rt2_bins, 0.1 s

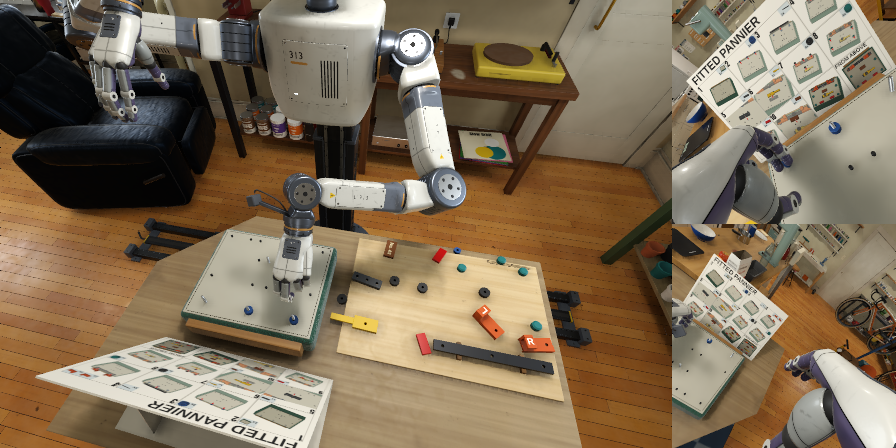R 408 -264 451, 0 0 -100, 100 0 0, 96, tips 15 -12 123, 21 106 124, 4 106 125, -13 107 122, -28 104 102. L 582 41 131, 4 1 -100, -100 0 -4, 32, tips 15 -24 124, 24 -71 125, 7 -71 125, -10 -41 63, -22 -40 57. Base. Camera 889 216 772, -61 -13 -78, -21 98 -1

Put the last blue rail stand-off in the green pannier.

0 128 128 128 128 128 128 0 128 128 128 128 128 128 128 128 128 128 128 128 128 128 128 116 146 128 129 129 109 170 128 128 128 128 128 128 128 128 128 128 128 129 128 128 128 128 128 128
